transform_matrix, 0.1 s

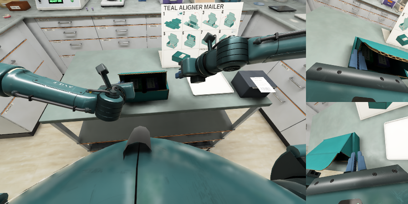R 470 -145 1008, 58 33 -75, 19 -94 -27, 7. L 479 88 973, 88 1 -47, 3 -100 5, 2. Base. Head -5 52. Camera 104 -7 1321, 61 -5 -79, -9 -100 0
right matrix: 0.796 0.186 0.577 0.470 -0.016 -0.945 0.327 -0.145 0.606 -0.269 -0.749 1.008; gripper: 0.007
left matrix: 0.466 0.035 0.884 0.479 0.057 -0.998 0.009 0.088 0.883 0.046 -0.467 0.973; gripper: 0.002
base: 0.000 0.000 0.000
head: -0.089 0.907

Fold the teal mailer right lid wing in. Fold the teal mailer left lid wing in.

right matrix: 0.876 0.220 0.430 0.488 0.017 -0.904 0.428 -0.147 0.482 -0.367 -0.795 1.013; gripper: 0.006
left matrix: 0.463 0.036 0.885 0.480 0.061 -0.998 0.009 0.089 0.884 0.050 -0.465 0.972; gripper: 0.004
head: -0.088 0.906
